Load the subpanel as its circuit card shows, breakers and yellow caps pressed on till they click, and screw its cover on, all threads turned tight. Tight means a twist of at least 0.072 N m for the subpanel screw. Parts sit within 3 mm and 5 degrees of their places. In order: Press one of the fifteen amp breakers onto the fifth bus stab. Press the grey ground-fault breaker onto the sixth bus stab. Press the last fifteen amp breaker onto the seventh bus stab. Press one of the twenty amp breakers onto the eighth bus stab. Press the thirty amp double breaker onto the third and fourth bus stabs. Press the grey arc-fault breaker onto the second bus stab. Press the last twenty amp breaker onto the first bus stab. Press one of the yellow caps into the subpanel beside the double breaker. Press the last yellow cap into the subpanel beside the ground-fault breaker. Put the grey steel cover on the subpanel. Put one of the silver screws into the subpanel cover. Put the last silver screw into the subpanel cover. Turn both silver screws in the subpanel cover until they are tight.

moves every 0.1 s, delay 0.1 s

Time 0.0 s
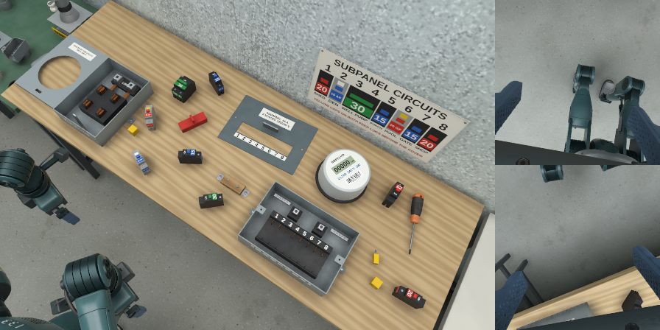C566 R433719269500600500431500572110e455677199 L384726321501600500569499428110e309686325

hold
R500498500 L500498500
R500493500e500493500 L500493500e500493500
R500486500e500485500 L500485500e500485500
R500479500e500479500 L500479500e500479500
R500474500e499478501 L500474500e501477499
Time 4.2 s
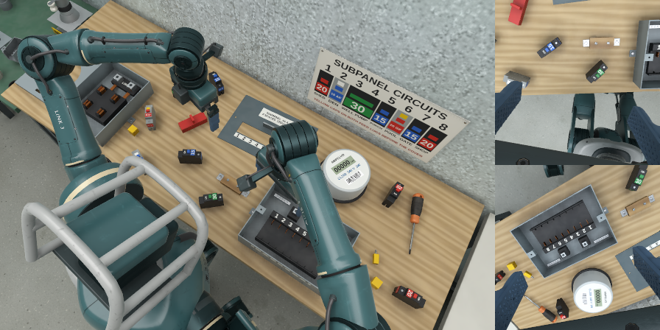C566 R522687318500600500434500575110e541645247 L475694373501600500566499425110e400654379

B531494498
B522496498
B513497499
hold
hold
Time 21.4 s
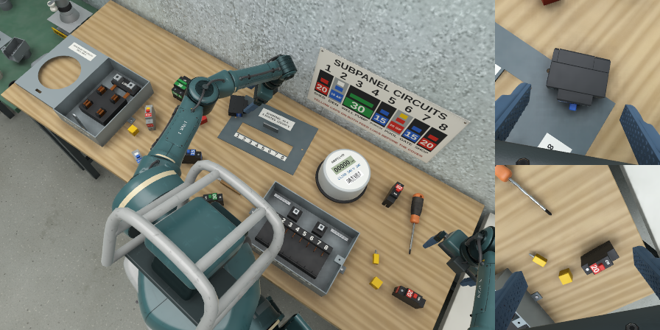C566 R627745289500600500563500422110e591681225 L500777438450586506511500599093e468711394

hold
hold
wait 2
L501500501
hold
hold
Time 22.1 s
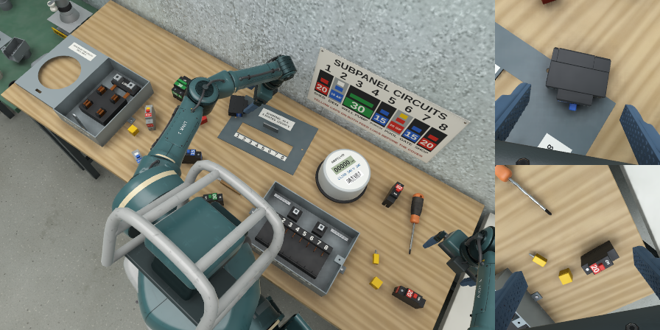C566 R627745289500600500563500422110e591681225 L500777438450587506511500599093e468711393

hold
L497504500500499500500
L494509500
L490515501500498499500
L487520501
L487522501
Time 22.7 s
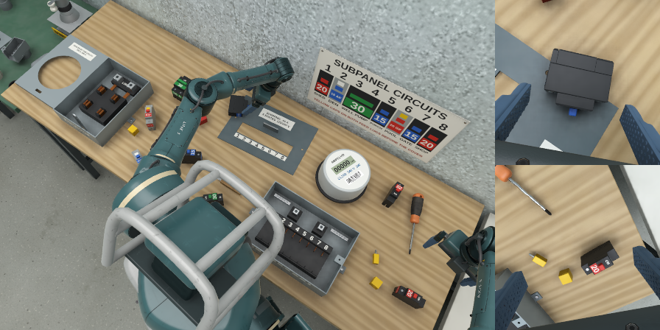C566 R627745289500600500563500422110e591681225 L497782438451587505509500600093e465714394

L489520501
L492514501
L494509501
L497505500
L499502500
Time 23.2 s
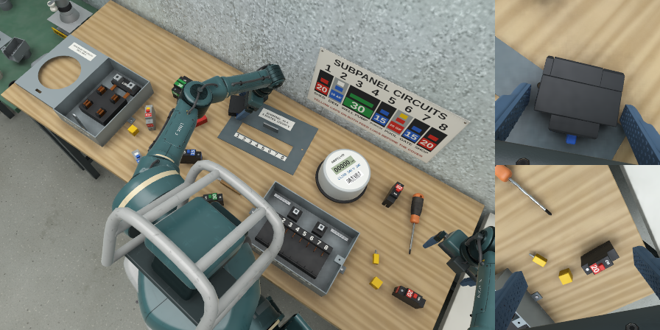C566 R627745289500600500563500422110e591681225 L492790439451587504509500600093e462717395

hold
L500500500500500500460
L500500500500500500460
L500500500500500500460
L500500500500500500460
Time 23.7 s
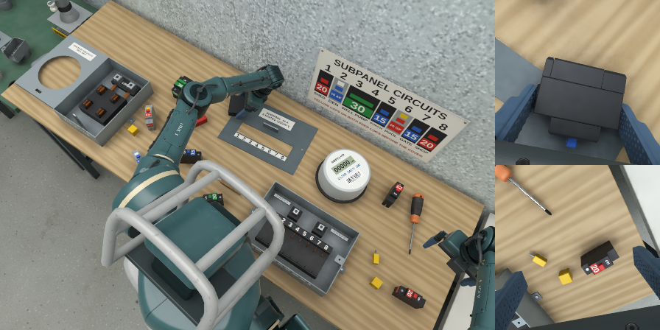C566 R627745289500600500563500422110e591681225 L492790439451587504509500600076e462717395

L500500500500500500490
L500500500500500500490
L500500500500500500490
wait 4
L500493500
L500483500
L500467501
L500455500e491475505
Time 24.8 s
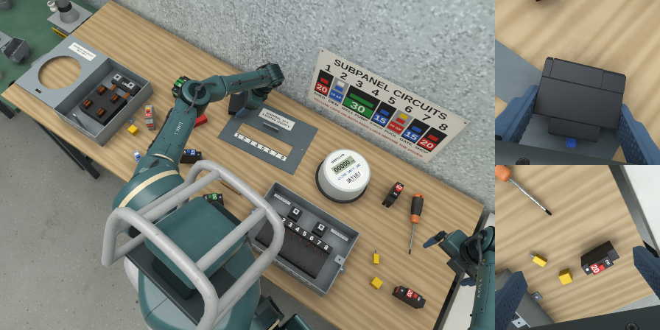C566 R627745289500600500563500422110e591681225 L492785439451587504509500600075e460713396

L500446499499500500500e493471505
L500444497498500500500
L500451493494503499500
L501464487489506497500
L502480480482510495500
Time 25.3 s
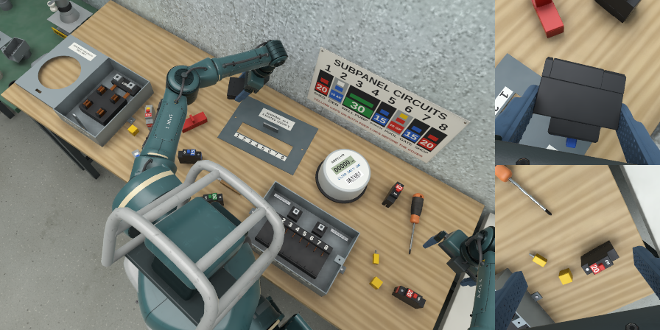C566 R627745289500600500563500422110e591681225 L492759437453588501512505599075e455701397

L502491474478513493500
L502498470476514491500e487497501
L502500468476515489500e487497502
L503500469476515488500e487500501
L503500469476515487500
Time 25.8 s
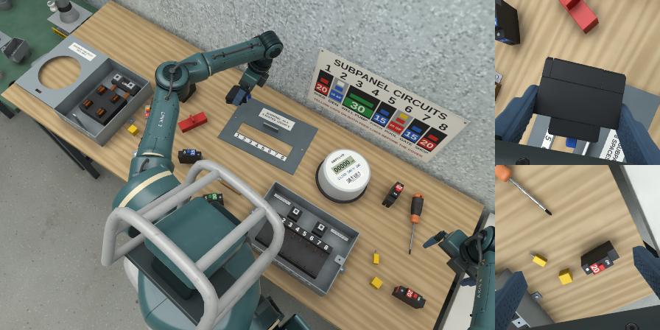C566 R627745289500600500563500422110e591681225 L494756422465590476540538584075e448700398

L502499469476515485500
L502499469478514484500
L503498469479514483500
L503499469479514482500
L503498469479513481500
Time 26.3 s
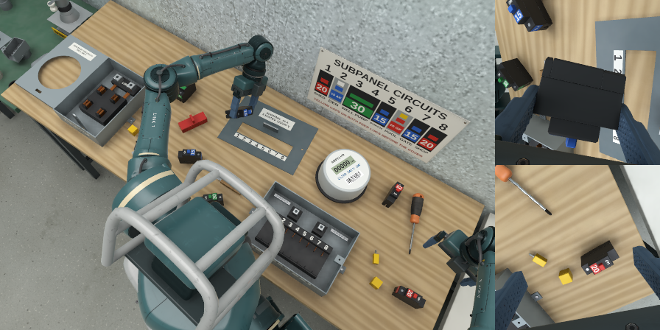C566 R627745289500600500563500422110e591681225 L496755406480583448572548550075e440705398

L502498469480513481500
L502497470481512480500
L502497470481511479500e487507499
L503497470481510478500
L503499471483509478500
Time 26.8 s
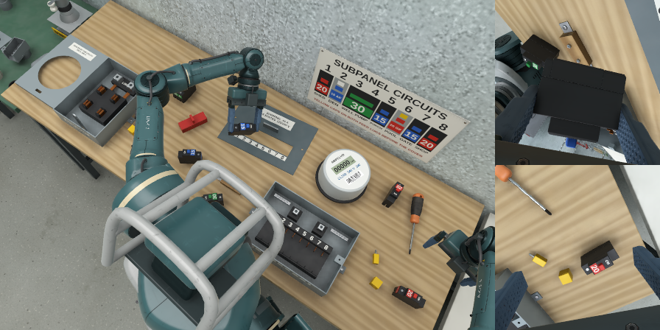C566 R627745289500600500563500422110e591681225 L497754389494566425595527517075e433711397

L502505476486507480500
L501514481489505484500
L501526488493503490500
L500534494496502495500
L500537498
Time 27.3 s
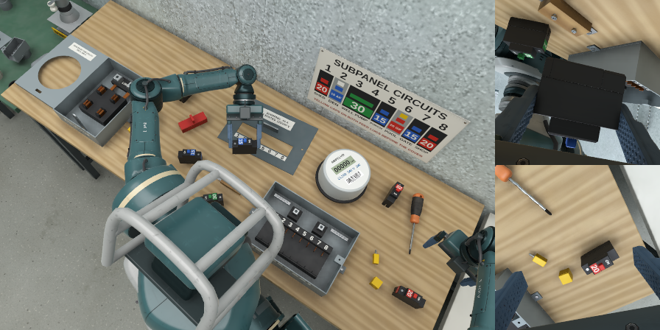C566 R627745289500600500563500422110e591681225 L498761379503550414600501504075e431718396

L500535500
L500526500
L500517500
L500508500
hold
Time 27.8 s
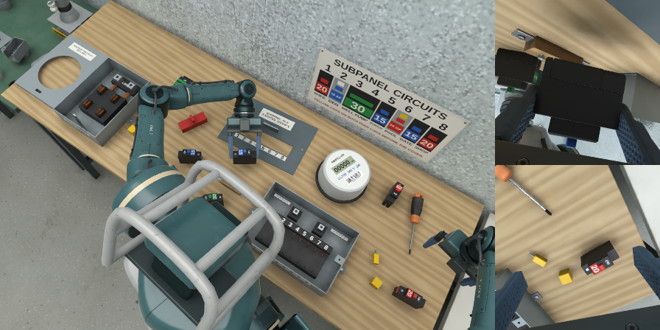C566 R627745289500600500563500422110e591681225 L498775379503550413600500503075e433723395

hold
L500503500
L500507500
L500512500
L500514500
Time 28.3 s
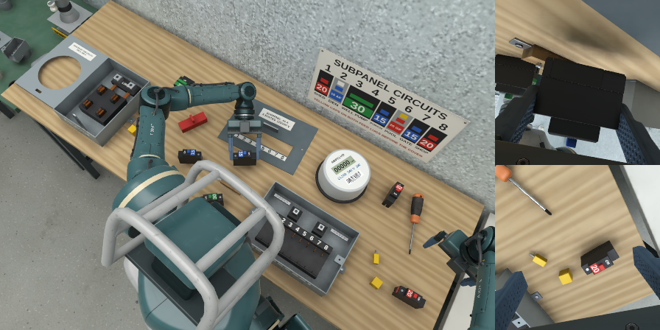C566 R627745289500600500563500422110e591681225 L498778379503550413600500504075e434724395

L500513500
L500510500
L500506500
L499503500
L500501500
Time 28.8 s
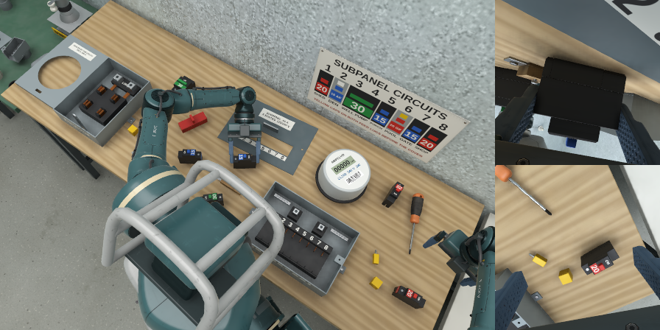C566 R627745289500600500563500422110e591681225 L498783379503550413600500503075e435726395

L500501500500500500515
hold
hold
hold
L500499500
